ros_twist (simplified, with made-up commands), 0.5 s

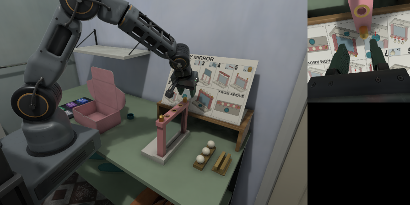R 442 -382 245, 51 -9 -86, 17 99 0, 42. Base. Camera -261 -525 523, 83 36 -42, 39 -92 -1

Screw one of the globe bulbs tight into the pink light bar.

twist: {linear: {x: -0.157, y: -0.105, z: -0.135}, angular: {x: 0.03, y: 0.50, z: 0.31}}
gripper: {position: 0.045}
cmd_vel: {linear: {x: 0.000, y: 0.000}, angular: {z: 0.000}}
